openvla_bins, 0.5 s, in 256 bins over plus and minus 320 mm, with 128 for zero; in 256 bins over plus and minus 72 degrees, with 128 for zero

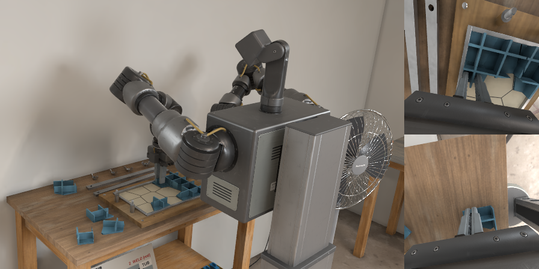R 97 181 1867, 3 89 46, 75 28 -59, 3. L -158 167 1798, -8 94 33, 69 29 -66, 17. Base. Camera 808, 8 -94 -33

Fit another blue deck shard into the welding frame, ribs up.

127 117 123 127 133 130 0 127 119 122 128 125 127 39 128 128 128
